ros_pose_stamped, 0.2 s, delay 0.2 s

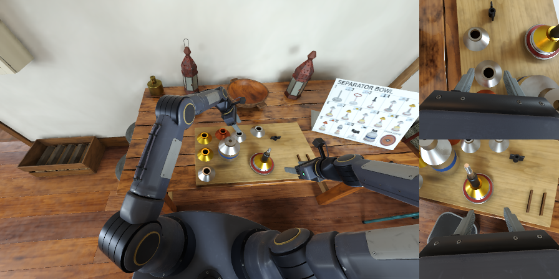R 383 -299 162, 45 25 -86, 48 -88 0, 60. L 633 -77 103, 0 -54 -84, -100 -1 0, 61. Base. Camera 46 8 754, 59 7 -81, 12 -99 0
right_pose: {position: {x: 0.3834, y: -0.2994, z: 0.1625}, orientation: {x: -0.934, y: -0.240, z: -0.257, w: 0.066}}
right_gripper: {position: 0.0604}
left_pose: {position: {x: 0.6333, y: -0.0767, z: 0.1027}, orientation: {x: 0.680, y: -0.676, z: 0.201, w: 0.199}}
left_gripper: {position: 0.0607}
base: {forward: 0.0000, left: 0.0000, turn_left: 0.000}

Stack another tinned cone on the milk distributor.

right_pose: {position: {x: 0.3836, y: -0.2994, z: 0.1624}, orientation: {x: -0.934, y: -0.240, z: -0.257, w: 0.066}}
left_pose: {position: {x: 0.6329, y: -0.0857, z: 0.0687}, orientation: {x: 0.680, y: -0.676, z: 0.201, w: 0.199}}
base: {forward: 0.0001, left: -0.0001, turn_left: 0.000}
